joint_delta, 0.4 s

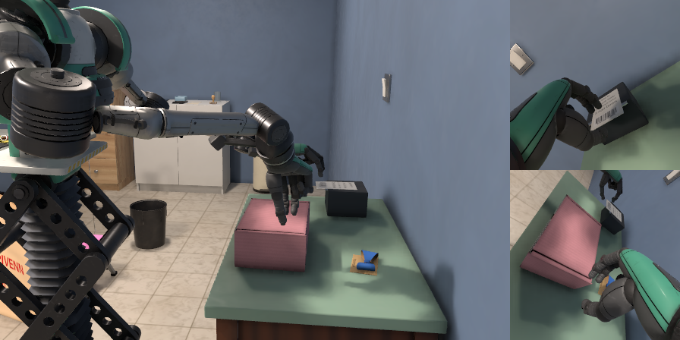R joints 63 56 -73 97 -87 49 137, 505 -163 143, 13 -1 -99, 32 95 4, 36, tips 15 20 124, 23 72 125, 6 72 125, -10 41 66, -21 39 59. L joints 22 48 -38 91 -15 -22 70, 611 277 99, 58 -5 -82, -81 5 -58, 32, tips 15 -23 124, 24 -70 126, 7 -70 126, -10 -40 66, -21 -39 59. Torso joints 335. Base. Camera 441 -1029 450, 0 97 -25, 100 0 1

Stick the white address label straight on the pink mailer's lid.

R500499500499500500500499t500502500i500501500m500500500r500500499l500499500 L502482503473485514500501t500500500i500500500m499501500r500500500l500500500 B500500500
